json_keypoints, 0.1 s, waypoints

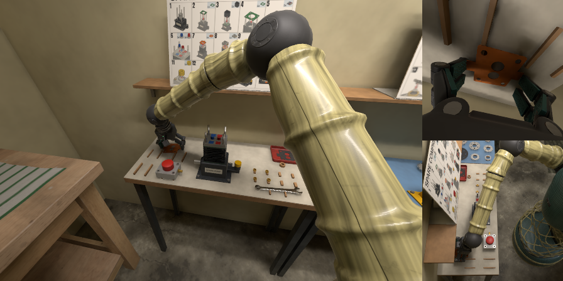R 803 214 16, 37 -6 -93, 11 99 -2, 99. Camera 137 2 509, 82 2 -57, 2 -100 0
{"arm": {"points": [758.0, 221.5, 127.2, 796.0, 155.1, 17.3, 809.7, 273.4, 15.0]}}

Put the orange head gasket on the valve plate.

{"arm": {"points": [758.6, 220.4, 124.8, 796.8, 156.6, 14.8, 809.9, 269.8, 12.7]}}
